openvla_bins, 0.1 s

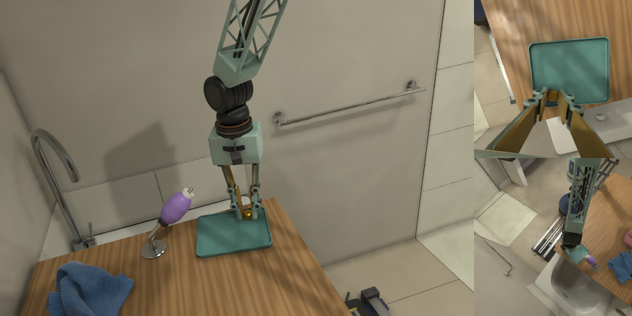R 27 139 1000, 14 87 48, -98 5 20, 26. Base. Camera 638, -14 -87 -48

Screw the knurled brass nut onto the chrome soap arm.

124 122 124 126 130 136 0 128 128 128
